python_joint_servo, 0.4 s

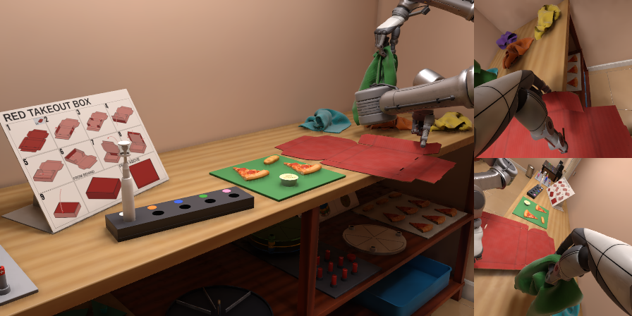R joints 92 61 -64 68 121 -82 -41, 736 -281 1211, 0 -1 -100, 30 95 -1, 0, tips 19 47 121, 18 62 127, 7 48 68, -11 46 60. L joints 73 14 -74 104 54 -73 46, 511 -197 929, -9 14 -99, -52 84 17, 73, tips 9 10 133, 17 -111 135, 7 -47 80, -11 -43 72. Torso joints 730. Base. Camera -224 1346 1360, 71 -64 -30, -67 -74 0
right.servo_j([1.608, 1.059, -1.108, 1.180, 2.114, -1.425, -0.724])
right.gripper.move(0.000)
right.move_thumb(0.019, 0.047, 0.121)
right.move_index(0.018, 0.062, 0.127)
right.move_middle(0.007, 0.048, 0.068)
right.move_ring(-0.011, 0.046, 0.060)
left.servo_j([1.279, 0.245, -1.293, 1.813, 0.938, -1.282, 0.804])
left.gripper.move(0.073)
left.move_thumb(0.009, 0.010, 0.133)
left.move_index(0.017, -0.111, 0.135)
left.move_middle(0.007, -0.047, 0.080)
left.move_ring(-0.011, -0.043, 0.072)
torso.move(0.730)
base.move(0.000, 0.000, 0.000)

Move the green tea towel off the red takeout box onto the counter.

right.move_thumb(0.022, 0.073, 0.107)
right.move_index(0.027, 0.028, 0.102)
right.move_middle(0.007, 0.047, 0.068)
right.move_ring(-0.011, 0.046, 0.061)
left.servo_j([1.250, 0.325, -1.293, 1.926, 0.953, -1.286, 0.768])
left.move_thumb(0.009, 0.011, 0.133)
left.move_index(0.016, -0.112, 0.134)
left.move_middle(0.007, -0.047, 0.081)
left.move_ring(-0.011, -0.044, 0.071)
